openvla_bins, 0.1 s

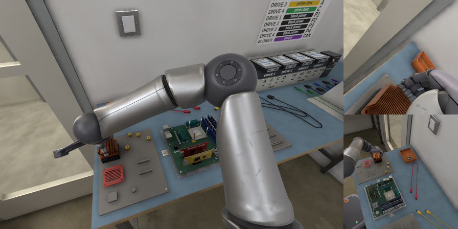R -224 104 519, 0 75 67, -37 -62 69, 54, tips 13 5 105, 18 72 105, 3 72 105, -10 71 102. Base. Head -30 42. Camera 476, 0 -74 -67

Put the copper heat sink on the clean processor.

137 118 123 128 128 128 124 128 128 128 128 128 128 128 128 128 128 128 128 128 128 128 128 128
